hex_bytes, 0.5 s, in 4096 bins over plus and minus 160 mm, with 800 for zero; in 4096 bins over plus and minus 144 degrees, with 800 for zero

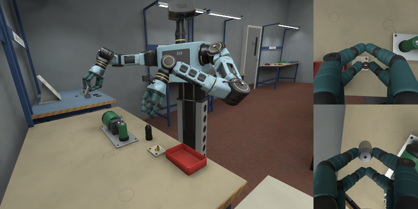R -386 128 855, -43 82 -38, 48 56 67, 17, tips 18 -17 131, 19 16 131, -19 5 127, -19 -6 127. L -51 200 618, -46 83 -32, -59 -1 81, 0, tips 19 6 131, 19 -7 131, -19 -12 131, -19 13 131. Base. Camera 399, -2 27 96, 100 6 0

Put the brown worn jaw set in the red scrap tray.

7FC7FF7FE800800800FAD8008008008008008118008008008008008005D32B78248617F6763FFF80080F804800800800800800800800800800800800800
